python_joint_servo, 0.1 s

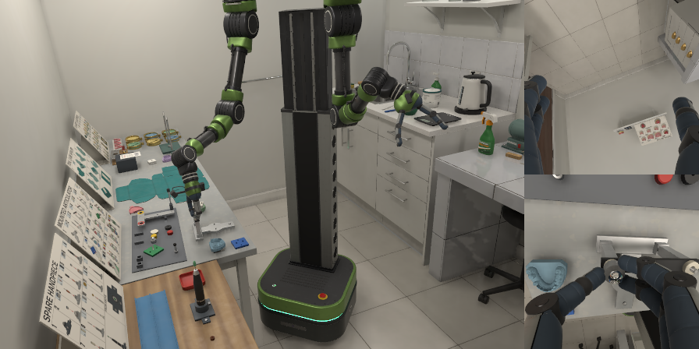R joints 5 19 64 30 -65 118, 600 -226 916, -9 -8 -99, -65 -75 12, 11, tips 0 -14 145, 12 15 147, -12 13 146. L joints 36 -4 134 -45 -79 -108, 389 562 1230, 41 46 -79, -38 87 31, 126, tips 0 75 145, 12 -74 147, -12 -74 147. Torso joints 827. Base. Camera 1800 676 1705, -82 -41 -40, -42 91 -8
right.servo_j([0.082, 0.332, 1.112, 0.517, -1.137, 2.059])
right.gripper.move(0.011)
right.move_thumb(0.000, -0.014, 0.145)
right.move_index(0.012, 0.015, 0.147)
right.move_middle(-0.012, 0.013, 0.146)
left.servo_j([0.632, -0.062, 2.338, -0.786, -1.384, -1.886])
left.gripper.move(0.126)
left.move_thumb(0.000, 0.075, 0.145)
left.move_index(0.012, -0.074, 0.147)
left.move_middle(-0.012, -0.074, 0.147)
torso.move(0.827)
base.move(0.000, 0.000, 0.000)

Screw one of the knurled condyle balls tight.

right.servo_j([0.040, 0.277, 1.191, 0.226, -0.913, 2.730])
right.gripper.move(0.000)
right.move_thumb(0.000, -0.003, 0.140)
right.move_index(0.012, 0.004, 0.143)
right.move_middle(-0.012, 0.005, 0.143)
left.servo_j([0.632, -0.062, 2.338, -0.785, -1.383, -1.886])
